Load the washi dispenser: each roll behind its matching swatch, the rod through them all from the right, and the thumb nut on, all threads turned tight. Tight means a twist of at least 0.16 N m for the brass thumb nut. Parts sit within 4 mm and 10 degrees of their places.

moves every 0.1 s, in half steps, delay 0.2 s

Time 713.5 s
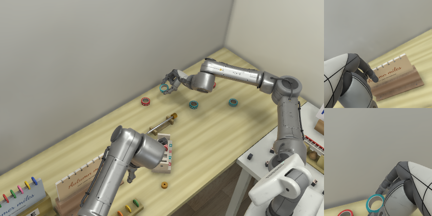C546 R522805570443582502474480594023t514522634i516574635m507548569r489545561e644762531 L483760424500600500583500444043t512490634i516408635m506453580r489456572e469730333

R494470386534452461500t501517496m500501499
R494474383533452460500t501517497
R492478381533450460500t501517497
R490484382533452460500t501517497
R491488383534452461500t501517497
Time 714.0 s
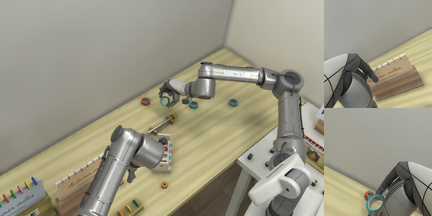C546 R521798540473595513429471564023t514522634i516574635m507549568r489547560e640755531 L483760424500600500583500444043t512490634i516408635m506453580r489456572e469730333

R492494381534452461500t501517497e432482504
R494502380533452460500t501517496
R494514386530456463500t501517496
R495528400528462468500t501517496
R498542429517476480500t501517497
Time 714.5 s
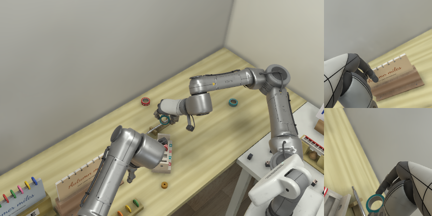C546 R521798511496593537403488520023t514522634i516574635m507549568r489547560e622751532 L483760424500600500583500444043t512490634i516408635m506453580r489456572e469730333

R500550460505492491500t500517497
R502542483500498497500t500517497i503484496
R501528493t500517497
Rt500517497
R501502498t500517497
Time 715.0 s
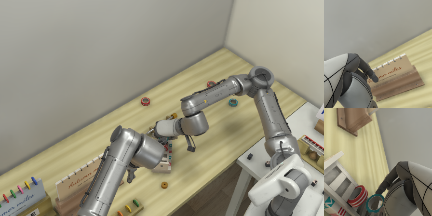C546 R520809501500590544400496508023t514522634i517574635m507549568r489547560e612755532 L483760424500600500583500444043t512490634i516408635m506453580r489456572e469730333

Rt500517497
Rt500517496
Rt500517496
Rt500517496
Rt500517497
R503498500t500517497
Rt500517497
Rt500517497
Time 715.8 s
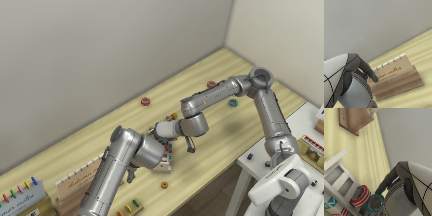C546 R520810501500590544400496508023t514522634i517574635m507549568r489547560e612755532 L483760424500600500583500444043t512490634i516408635m506453580r489456572e469730333

Rt500517496
Rt500517496
R501502498500502500500t500517496
R501506498503504500500t500517497
R501508498t500517497
R501508498t501517497
R502506501t501517497
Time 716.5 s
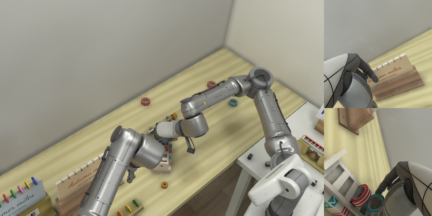C546 R521811501501589545401496510023t514522634i517574635m507549568r489547560e611756532 L483760424500600500583500444043t512490634i516408635m506453580r489456572e469730333

R502502504t501517496
R502502501506502500500t501517496
R501504496511502499500t501517496
R501508490520500499500t501517497
R501512487528500498500t501517497
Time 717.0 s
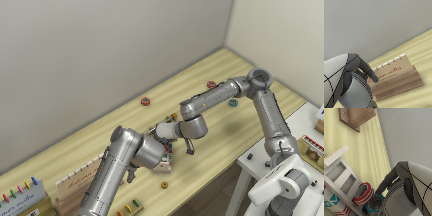C546 R521813502502588547401496511023t514522634i517575635m507549568r489547560e610757532 L483760424500600500583500444043t512490634i516408635m506453580r489456572e469730333

R501510487528500498500t501517497
R498506490523500499500t501517497
R501502493t501517497
R503500497504500498500t501517497
Rt501517496
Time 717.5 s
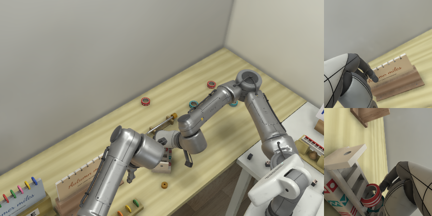C546 R520815500503577564401495509023t514522634i517574635m507549568r489547560e600758530 L482760424500600500583500444043t512490634i516408635m506453580r489456572e469730333

Rt501517496
Rt501517496
Rt500509498i500492498
R501496498t500500501i500499500
Rt500499500i500501500
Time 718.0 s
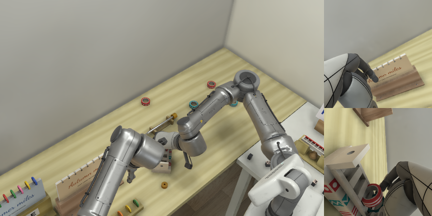C546 R521815500503576565401496510023t514522634i517575635m507549568r489547560e599758530 L483760424500600500583500444043t512490634i516408635m506453580r489456572e469730333

hold
Rt500500499i500501500
Rt500499500i500501500
Rt499495500i500505500m500500501
Rt499493500i500510500m500499506r500498505
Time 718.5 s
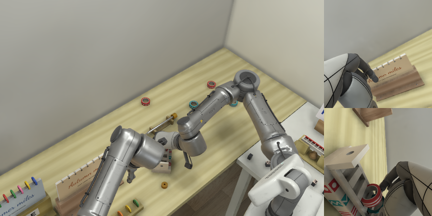C546 R521815500503576565401496510026t514520634i517577636m507549568r489547560e599758530 L483760424500600500583500444043t512490634i516408635m506453580r489456572e469730333

Rt499491500i500512500r500497507
R501496498t499492500i500510500m500500506r500497507
R501488498t499496500m500500506r500499506
R501474498m500499506r500500504
R508454512495504506500
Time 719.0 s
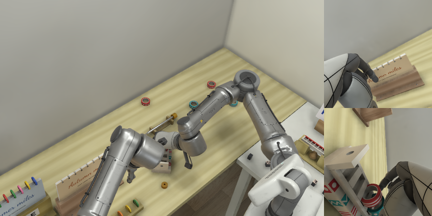C546 R521814500503576565401496510043t512510634i517590636m507548574r489543568e599757530 L483760424500600500583500444043t512490634i516408635m506453580r489456572e469730333

R519428533485512514500
R532426555473520524500m500500501r500500501
R543448572462530534500
R549474586454536540500
R551490590453538541500
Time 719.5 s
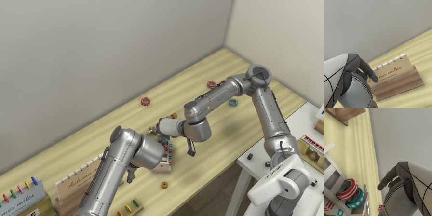C546 R525800508499585553404485522043t512509634i517591636m507547580r489544571e620750532 L483760424500600500583500444043t512490634i516408635m506453580r489456572e469730333

R552498589453536541500
R554504590452536543500
R555510591452538543500
R555516591453538541500
R554522590453536541500
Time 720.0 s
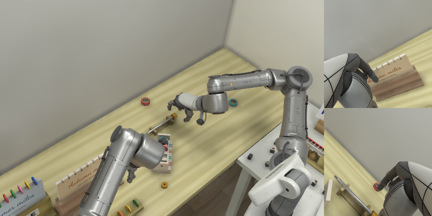C546 R538799531475596515428471563043t512509634i517591636m507547580r489544571e656747526 L483760424500600500583500444043t512490634i516408635m506453580r489456572e469730333

R555526589453536541500
R555530589455538543500
R554536587455538543500
R550546579459532538500
R546556569469526529500
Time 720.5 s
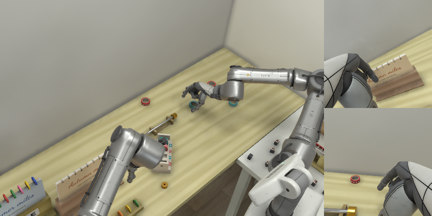C546 R551806555441580489465486593043t512509634i517591636m507547580r489544571e671743518 L483760424500600500583500444043t512490634i516408635m506453580r489456572e469730333

R533554550481518518500
R514538523491508508500
R503520503
R500506497
hold
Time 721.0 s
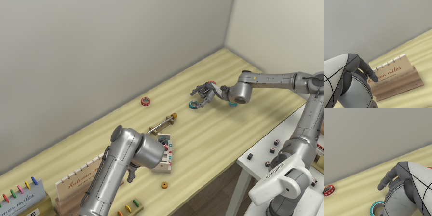C546 R559819568425564485482503598043t512509634i517591636m507547580r489544571e670747519 L483760425500600500583500444043t512490634i516408635m506453580r489456572e469730333

hold
hold
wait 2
R500496494
hold
R500498497
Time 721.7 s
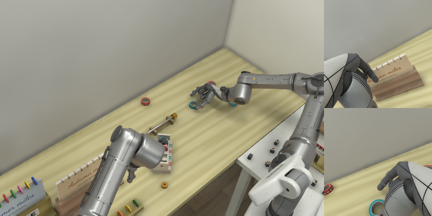C546 R559819568425564485482502598043t512509634i517591636m507547580r489544571e670747519 L483760424500600500583500444043t512490634i516408635m506453580r489456572e469730333

hold
hold
R500510497t500502500i499497500
R500522497t501505500i500494500
R500522497t502508500i500491500
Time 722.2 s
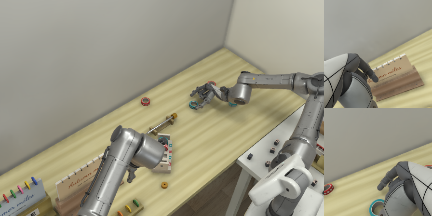C546 R559820568425564485482502598043t512510634i517591636m507547580r489544571e670747519 L483760424500600500583500444043t512490634i516408635m506453580r489456572e469730333

R501516496t502510500i500490500
Rt502509500i500489500
R501500496t501508500i500494499
Rt501507500i500494499
R500498497t499498500
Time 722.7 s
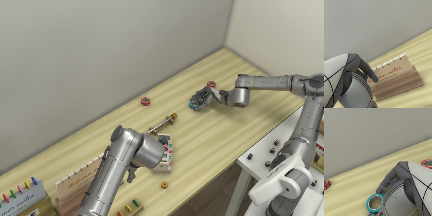C546 R559824568425564485482502598024t514521634i516577636m507547580r489544571e670750520 L483760424500600500583500444043t512490634i516408635m506453580r489456572e469730333

Rt500504499i501489498m500500498r500500498
Rt500511497i502484496m500500496r500500497
Rt501516496i502484496r500500497
Rt501518496i502484496m500500497r500500497
R500494497t501518497i502485497m500500497r500500497
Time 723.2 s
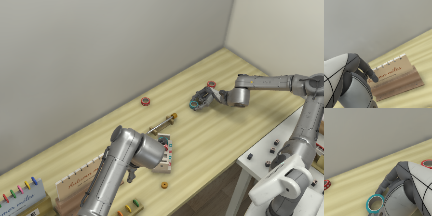C546 R559824568425564485482502598023t514521634i517573635m507547577r489544569e670750520 L483760424500600500583500444043t512490634i516408635m506453580r489456572e469730333

R501482496t501517497m500500497r500500497
R498466490503498500500t501517497i502484496m500500497r500500497
R485440466511490491500t501516497m500500497r500501497
R471422440520480483500t501516497m500500497r500501497
R457424412532468472500t501516497m500500497r500501497
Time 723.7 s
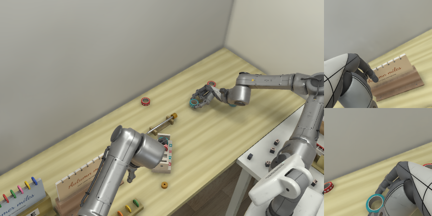C546 R557817566427567485480499598022t514522634i517574635m507547572r489544564e671746519 L483760425500600500583500444043t512490634i516408635m506453580r489456572e469730333

R446438394540458466500t501516497m500501497r500501498
R440450386543454463500t501516497r500501498e473500516
R441458382544454462500t501516497r500502499e455512527
R440464378544454462500t501516497m500501499e437522538
R440472378543454460500t501516497
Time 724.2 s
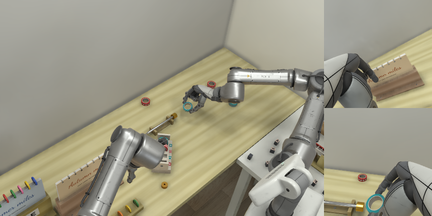C546 R545802539456589493443478579023t514522634i517574635m507548568r489546560e666743520 L483760424500600500583500444043t512490634i516408635m506453580r489456572e469730333

R440476378543454460500t501516497
R441482376544454462500t501516497
R440490375543454463500t501516497e339516534
R441498376543456463500t501516497
R447510384542460465500t501516497
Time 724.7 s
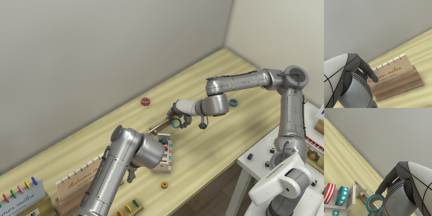C546 R530798507488597521409481537023t514522634i517574635m507549568r489547560e635750531 L483760424500600500583500444043t512490634i516408635m506453580r489456572e469730333

R455526397535466469500t501516497
R468544427520478480500t501516497
R483552459508490491500t501516497
R495544482t501516497
R501528493t501516497
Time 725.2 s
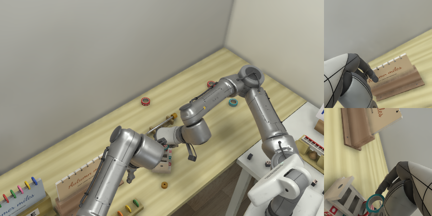C546 R519806485501590544400497509023t514522634i517574635m507549568r489547560e598753529 L482760424500600500583500444043t512490634i516408635m506453580r489456572e469730333

R501512498t501516497
Rt501516497
R503500500t501516497
Rt501516497
Rt501516497
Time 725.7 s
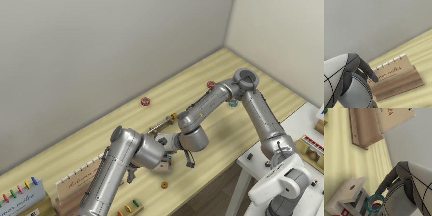C546 R519810485501590544400497509023t514522634i517574635m507549568r489547560e597755529 L483760424500600500583500444043t512490634i516408635m506453580r489456572e469730333

R500502500502502501500t501516497
R502508501503504500500t501516497
R503510500t501516497
R503508500t501517497
R503504503t501517497
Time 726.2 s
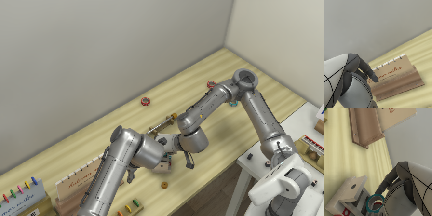C546 R519812485502589545401497510023t514522634i517574635m507549568r489547560e596756529 L482760424500600500583500444043t512490634i516408635m506453580r489456572e469730333

R502502504503500500500t501517497
R500504500508500499500t501516497
R501506493516500500500t501516497
R501510490525500498500t501516497
R501512487530500497500t501517497
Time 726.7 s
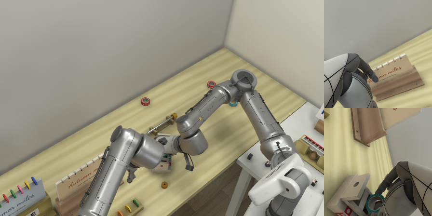C546 R520813485502587550401496510023t514522634i517574635m507549568r489547560e593757528 L483760424500600500583500444043t512490634i516408635m506453580r489456572e469730333

R501508487525500498500t501517497
R502504491516500500500t501517497
R501500496507500501500t501517497
R501498498503500500500t501517497
Rt501517496
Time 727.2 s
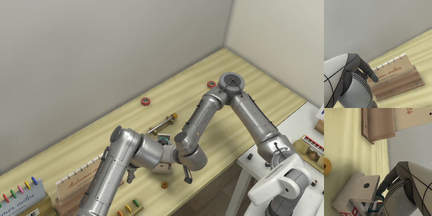C546 R519815484502576565401495510023t514522634i517574635m507549568r489547560e583757524 L482760424500600500583500444043t512490634i516408635m506453580r489456572e469730333

Rt501517496
Rt501517496
Rt501516497
R503500500t501516497
R504502501t501516497
Rt501517497
Rt501516497
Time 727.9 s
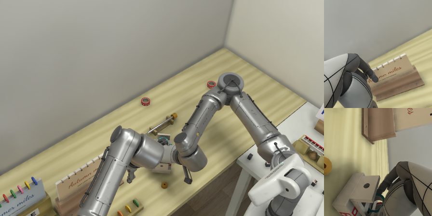C546 R520815484503576565401495509023t514522634i517574635m507549568r489547560e583757524 L482760424500600500583500444043t512490634i516408635m506453580r489456572e469730333

Rt501516497
Rt501516497
Rt501508499i501492499
R503498500t500501500i500499500
Rt500499500i500501500
R502498501
Rt500499500i500500499
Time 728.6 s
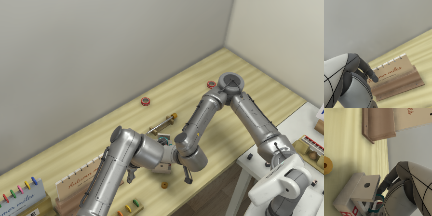C546 R520815484503576565401495509025t514521634i516576636m507549568r489547560e583757524 L482760424500600500583500444043t512490634i516408635m506453580r489456572e469730333

Rt500499500i500501500
Rt499495500i500505500m500500501
Rt499492500i500511500m500499506r500498505
Rt498491500i500512500
R501496498t499492500i500511500m500500506r500499506
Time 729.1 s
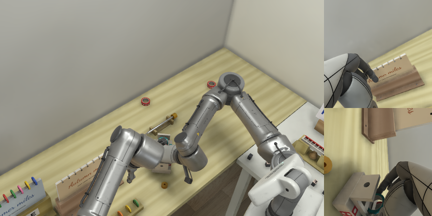C546 R520815484503576565401496509033t513516634i516581635m507548569r489546561e583757524 L482760424500600500583500444043t512490634i516408635m506453580r489456572e469730333

R501488498t499496500m500500506r500499506
R503476500t500499500m500499506
R500454516496504505500r500499504
R494428540487510512500r500499502
R489426565473520522500m500500501
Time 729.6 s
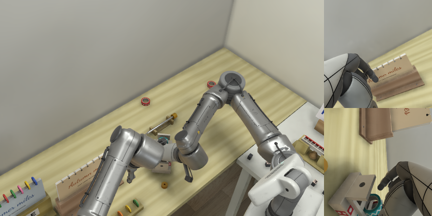C546 R519810485503577564401494511044t512509634i516592635m507547579r489544570e585754525 L482760424500600500583500444043t512490634i516408635m506453580r489456572e469730333

R486448589461530532500
R484474606454536540500
R483488613453538544500
R485498614453538544500
R486506613453538544500
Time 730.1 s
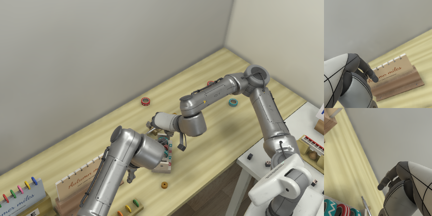C546 R515799508491594534413476542044t512509634i516592635m507547580r489543571e612753532 L483760424500600500583500444043t512490634i516408635m506453580r489456572e469730333

R486512613453536544500
R485518614455536543500
R485522614453538544500
R483528613453538544500
R483534613453538544500
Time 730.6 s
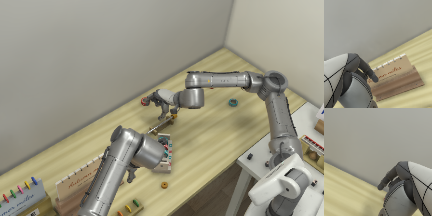C546 R509802537460591500445475579044t512509634i516592635m507547580r489543571e630762533 L483760424500600500583500444043t512490634i516408635m506453580r489456572e469730333

R484540609455538543500
R485550602459536538500
R486558589465528531500
R488558562479518521500
R493548529491510511500
